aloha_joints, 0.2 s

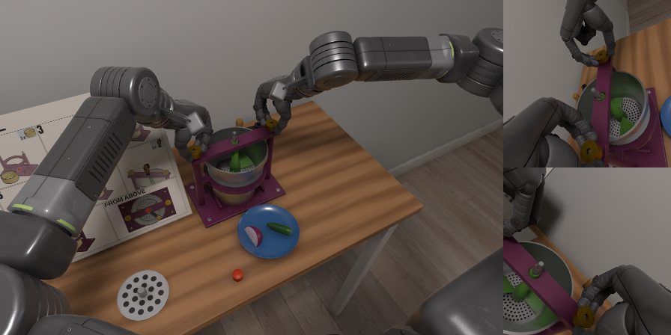R joints 94 25 -85 99 59 -78 65, 532 -17 186, 0 1 -100, 98 21 0, 20, tips 15 30 124, 24 65 124, 6 64 124, -9 40 59, -21 40 54. L joints 89 47 -77 91 97 -65 -17, 535 162 187, 0 1 -100, -51 86 1, 20, tips 17 -28 124, 24 -62 125, 7 -63 125, -10 -40 60, -21 -39 54. Torso joints 268. Base. Camera 73 301 666, 57 -34 -75, -48 -87 2
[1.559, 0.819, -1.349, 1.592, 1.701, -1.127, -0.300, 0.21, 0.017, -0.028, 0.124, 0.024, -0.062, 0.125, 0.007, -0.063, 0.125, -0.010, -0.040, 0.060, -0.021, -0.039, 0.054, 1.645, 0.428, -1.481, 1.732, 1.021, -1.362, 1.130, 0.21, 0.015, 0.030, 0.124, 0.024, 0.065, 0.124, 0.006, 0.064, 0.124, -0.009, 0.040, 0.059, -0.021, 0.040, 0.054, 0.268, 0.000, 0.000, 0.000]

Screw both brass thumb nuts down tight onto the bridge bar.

[1.525, 0.691, -1.277, 1.316, 1.947, -1.374, -0.933, 0.06, 0.015, -0.044, 0.120, 0.023, -0.057, 0.123, 0.006, -0.055, 0.122, -0.010, -0.041, 0.057, -0.021, -0.040, 0.052, 1.665, 0.278, -1.511, 1.641, 0.965, -1.668, 1.588, 0.05, 0.017, 0.044, 0.119, 0.023, 0.059, 0.123, 0.006, 0.057, 0.122, -0.009, 0.041, 0.058, -0.021, 0.040, 0.052, 0.270, 0.000, 0.000, 0.000]
